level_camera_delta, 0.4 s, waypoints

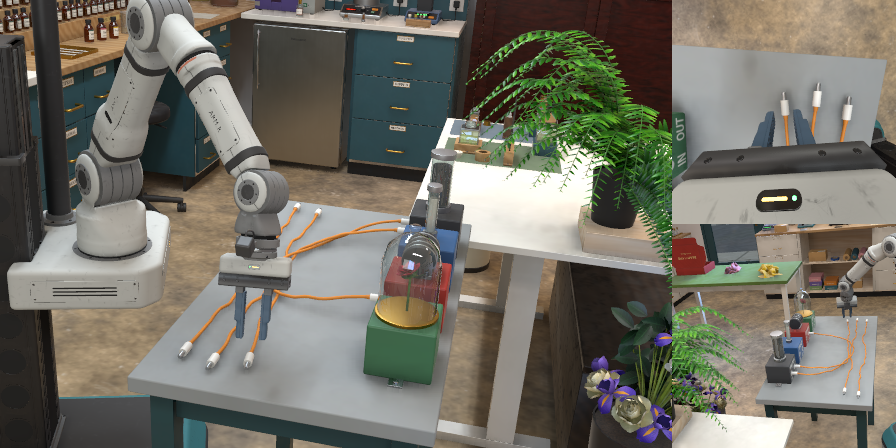R -99 634 1115, -2 95 -31, -100 0 6, 26. Camera 687, 2 37 93, 100 -6 0

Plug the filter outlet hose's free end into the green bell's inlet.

R498540492
